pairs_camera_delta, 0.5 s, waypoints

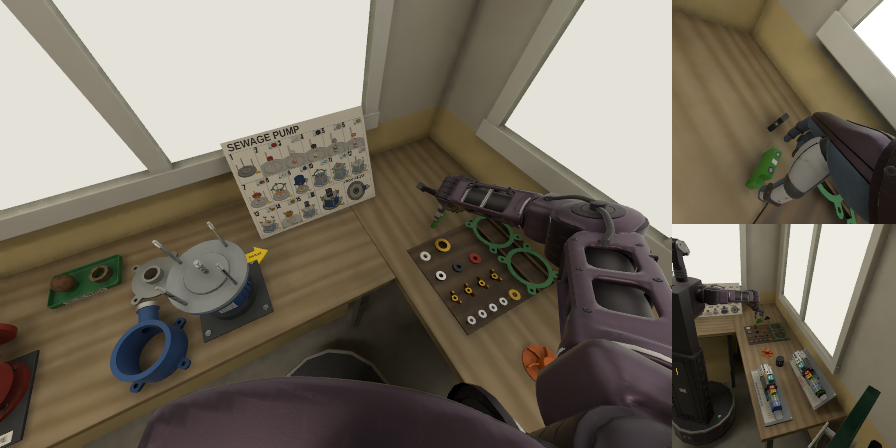R 336 -38 752, 0 56 83, 72 -57 39, 44, tips 13 1 104, 13 78 105, 5 37 62, -8 34 55, -18 33 50. Base. Camera 665, 0 -56 -83

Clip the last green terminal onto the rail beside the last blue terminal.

position x=+1 y=+12 z=+16 rotation rx=+0.0 ry=+0.2 rz=+0.4 grip=+1 thumb thumb_x=+0 thumb_y=+0 thumb_z=+0 index index_x=+0 index_y=+0 index_z=+0 middle middle_x=+0 middle_y=+0 middle_z=-1 ring ring_x=+0 ring_y=+0 ring_z=-1 little little_x=+0 little_y=+0 little_z=-1 | base forward=+0 left=+0 turn_left=+0.0
